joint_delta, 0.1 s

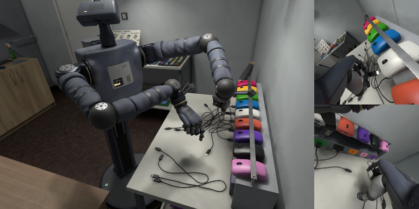R joints 82 5 -91 96 -135 91 -88, 513 92 121, 0 0 -100, 100 -1 0, 50, tips 15 2 124, 15 91 125, 6 43 74, -10 40 66, -21 39 59. L joints 103 32 -120 81 -81 109 -11, 526 296 134, -3 2 -100, 58 -81 -4, 0, tips 14 -38 107, 19 -51 108, 7 -45 63, -10 -43 56, -22 -41 51. Torso joints 688. Base. Camera 947 -410 672, -69 51 -51, 63 77 -8

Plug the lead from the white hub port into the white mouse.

R500500500499500500500501t500500500i500500500m500500500r500500501l500500500 L500501500500500499502501t504491495i502509494m500500500r500500500l500500500 B500500500
